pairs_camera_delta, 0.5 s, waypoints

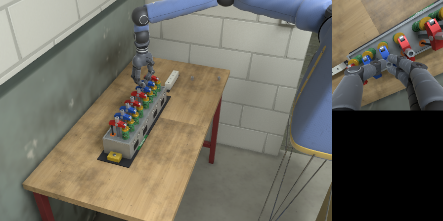R -119 -148 1807, -1 81 59, -78 36 -51, 1, tips 0 -14 175, 15 9 177, -15 10 178. Base. Camera 1162, 0 -80 -60

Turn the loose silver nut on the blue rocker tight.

position x=+1 y=+0 z=-1 rotation rx=-0.3 ry=+27.7 rz=+19.9 grip=-1 thumb thumb_x=+0 thumb_y=+19 thumb_z=-10 index index_x=+0 index_y=-15 index_z=-7 middle middle_x=+0 middle_y=-18 middle_z=-9 | base forward=+0 left=+0 turn_left=+0.0
